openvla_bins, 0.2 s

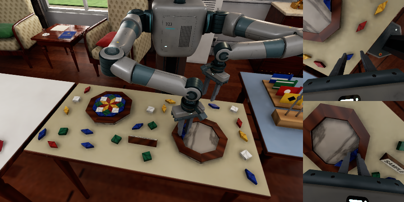R 150 146 805, -1 73 68, -97 17 -20, 23. L 314 -30 935, -1 73 68, -53 -58 61, 51. Base. Camera 695, 1 -73 -68

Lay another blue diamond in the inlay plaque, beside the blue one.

127 129 128 128 128 128 76 128 128 128 128 128 128 102 128 128 128
